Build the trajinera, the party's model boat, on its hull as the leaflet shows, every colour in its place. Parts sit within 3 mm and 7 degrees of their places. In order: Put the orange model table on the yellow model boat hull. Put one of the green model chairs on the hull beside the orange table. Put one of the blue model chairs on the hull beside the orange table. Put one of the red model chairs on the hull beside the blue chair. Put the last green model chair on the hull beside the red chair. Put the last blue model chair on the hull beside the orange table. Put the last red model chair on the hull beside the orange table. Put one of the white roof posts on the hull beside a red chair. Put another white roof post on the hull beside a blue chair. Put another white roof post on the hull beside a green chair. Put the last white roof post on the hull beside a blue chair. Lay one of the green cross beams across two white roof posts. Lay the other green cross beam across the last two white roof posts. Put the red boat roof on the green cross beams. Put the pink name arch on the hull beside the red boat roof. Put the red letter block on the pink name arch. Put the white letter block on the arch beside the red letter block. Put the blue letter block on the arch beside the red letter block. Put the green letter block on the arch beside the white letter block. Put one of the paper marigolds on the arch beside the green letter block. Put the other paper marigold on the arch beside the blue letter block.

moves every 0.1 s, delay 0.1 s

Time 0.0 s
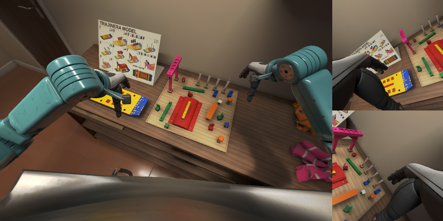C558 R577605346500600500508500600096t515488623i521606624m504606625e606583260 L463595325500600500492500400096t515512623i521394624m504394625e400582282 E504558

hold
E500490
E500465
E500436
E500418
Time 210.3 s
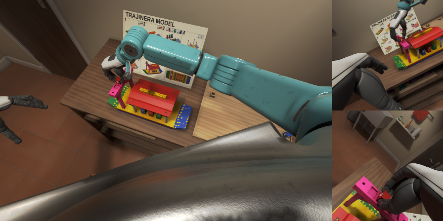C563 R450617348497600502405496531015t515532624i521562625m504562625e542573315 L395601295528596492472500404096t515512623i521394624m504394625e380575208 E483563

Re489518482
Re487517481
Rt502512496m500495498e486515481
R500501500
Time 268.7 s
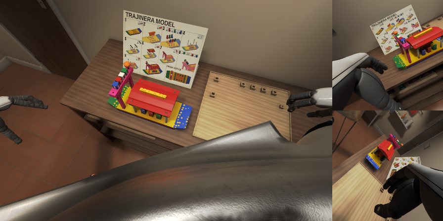C563 R603596298505598517409497542039t515520625i521574626m504574626e607577221 L395601295529596492472500404096t515512623i521394624m504394625e380575208 E483563

R535533472500505500500
R530538476499504500500
R524542481499503499500
R519544484499503499500
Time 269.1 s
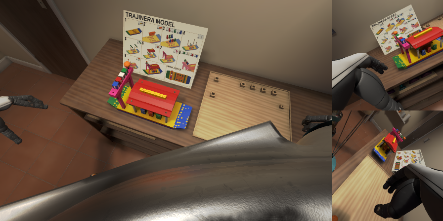C563 R618609286506598517413497549039t515520625i521574626m504574626e600578214 L395601295528596492472500404096t515512623i521394624m504394625e380575208 E483563

R514546488
R511547491500501500500
R508548494500501500500
R505546496
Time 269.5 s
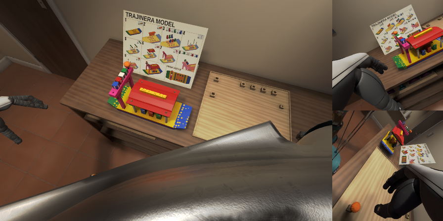C563 R625628280506598516414497551039t515520625i521574626m504574626e596581214 L395601295528596492472500404096t515512623i521394624m504394625e380575208 E483563

R503539498
R501531499
R500517499
R500506500
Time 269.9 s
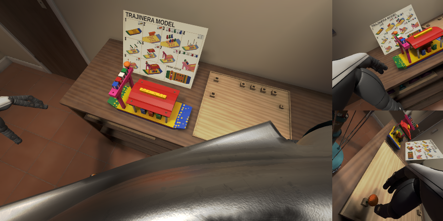C563 R626645279506599516414497551039t515520625i521574626m504574626e594585218 L395601295528596492472500404096t515512623i521394624m504394625e380575208 E483563

hold
hold
R500499500
R500503500
R500510500
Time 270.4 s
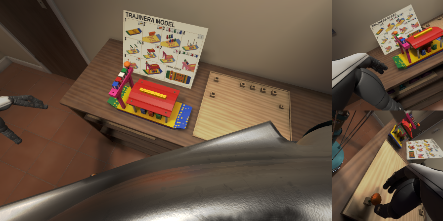C563 R626647279507599516414497551039t515520625i521574626m504574626e594586218 L395601295528596492472500404096t515512623i521394624m504394625e380575208 E483563

R500515500
R500516500
R500512500
R500506500
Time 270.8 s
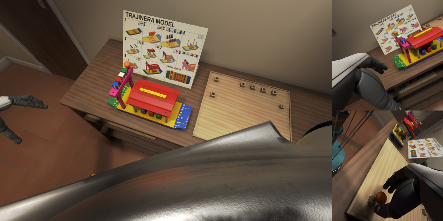C563 R626652279506599516414497551039t515520625i521574626m504574626e594587220 L395601295528596492472500404096t515512623i521394624m504394625e380575208 E483563

hold
hold
Rt500504500i500496500m500497500
Rt500506500i500493500m500494500
hold
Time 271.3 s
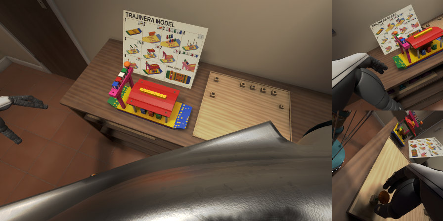C563 R626654279506599516414497551038t515520625i521573626m504574626e594587220 L395601295528596492472500404096t515512623i521394624m504394625e380575208 E483563

Rt500506500i500493500m500494500
Rt500505500i500493500m500494500
Rt499505500i500493500m500494500
Rt500500499i500498499m500494499
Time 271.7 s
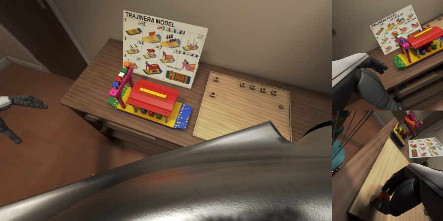C563 R626654279507599516414497551024t516527625i522565626m504566626e594587220 L395601295528596492472500404096t515512623i521394624m504394625e380575208 E483563

Rt500503499i499496499m500499499
Rt501508498i499494498m500499499
Rt501512497i499492498m500499499
R500498500i500493498
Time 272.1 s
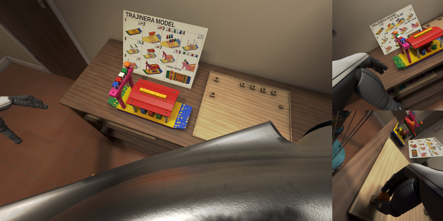C563 R626654279506599516414497551022t515526625i521562626m504563625e594587220 L395601295528596492472500404096t515512623i521394624m504394625e380575208 E483563

R500488500t501510498
R499475501m500498499
R495462503e499494489
R489455506500499500500
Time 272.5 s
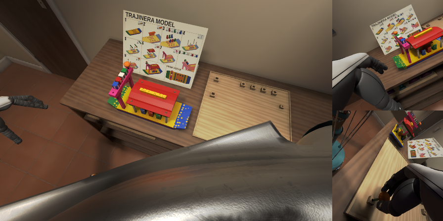C563 R626648279507599516414497551020t515528624i522562626m504563625e594586218 L395601295528596492472500404096t515512623i521394624m504394625e380575208 E483563

R477458512500497500500t501510498i499492498
R465466518500496500500t501511497m500497499
R457477524500495500500t501512497i499491497
R453486526500494501500
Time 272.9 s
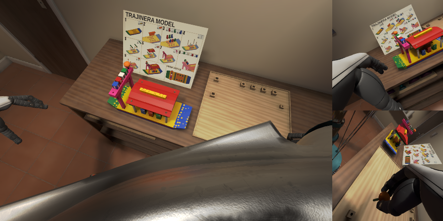C563 R617631284507598516413498549020t515528625i521562626m504563625e592584214 L395601295528596492472500404096t515512623i521394624m504394625e380575208 E483563

R451492527501494501500
R451494527501495501500
R450493526500495501500e493514515
R450493525500495501500e494515518
